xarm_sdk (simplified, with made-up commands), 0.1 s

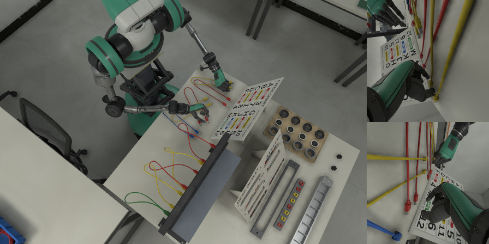R 522 32 50, 80 10 -59, -11 99 1, 16, tips 15 25 125, 15 68 125, 6 44 74, -10 40 66, -21 39 59. L 472 304 12, 67 46 -58, -56 83 0, 16, tips 15 -26 124, 15 -69 125, 6 -44 74, -10 -40 66, -21 -39 60. Base. Camera 796 -414 1310, -26 25 -93, 70 71 0
right.set_servo_cartesian([521.8, 32.5, 49.9, 179.0, 54.1, -174.4])
right.set_gripper_position(138)
right.move_thumb(15.0, 25.3, 124.6)
right.move_index(15.4, 68.1, 125.3)
right.move_middle(6.2, 43.6, 74.3)
right.move_ring(-9.6, 40.2, 66.1)
right.move_little(-21.1, 39.1, 59.4)
left.set_servo_cartesian([472.2, 303.8, 12.0, 179.7, 54.9, -146.0])
left.set_gripper_position(139)
left.move_thumb(15.1, -25.6, 124.0)
left.move_index(14.9, -68.8, 125.1)
left.move_middle(6.3, -43.6, 74.1)
left.move_ring(-9.8, -40.4, 66.2)
left.move_little(-21.3, -38.7, 59.6)
base.move(0.0, 0.0, 0.0)

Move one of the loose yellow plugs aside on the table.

right.set_servo_cartesian([521.9, 32.7, 49.9, 179.0, 54.1, -174.4])
right.set_gripper_position(139)
right.move_thumb(15.2, 25.7, 124.6)
right.move_index(15.3, 68.3, 125.3)
right.move_middle(5.8, 43.7, 73.6)
right.move_ring(-9.7, 40.8, 65.7)
right.move_little(-20.6, 38.8, 59.4)
left.set_servo_cartesian([471.5, 304.5, 10.6, 179.7, 54.8, -146.0])
left.move_thumb(14.9, -25.5, 124.0)
left.move_index(15.6, -68.6, 125.6)
left.move_middle(6.2, -43.3, 73.7)
left.move_ring(-9.8, -40.6, 65.6)
left.move_little(-20.9, -39.1, 58.9)
